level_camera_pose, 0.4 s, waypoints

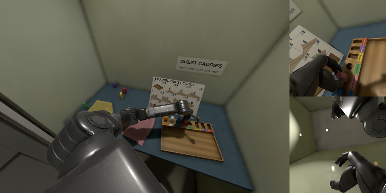R 363 245 -108, 68 -55 48, -54 -82 -17, 50, tips 15 14 124, 24 79 125, 6 80 125, -10 40 66, -22 39 59. L 301 607 412, 0 100 0, -76 0 -65, 16, tips 15 -28 125, 24 -60 126, 7 -59 126, -10 -43 56, -22 -41 51. Base. Head 48 43. Camera 688, 0 68 74, 100 0 0
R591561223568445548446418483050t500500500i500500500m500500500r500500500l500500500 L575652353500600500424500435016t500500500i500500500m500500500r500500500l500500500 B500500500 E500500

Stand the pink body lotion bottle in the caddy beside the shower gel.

Rt501500500m501500500r500499500 L575651353500600501424500435023t500503500i500496500m500496500l501501501 B500501500
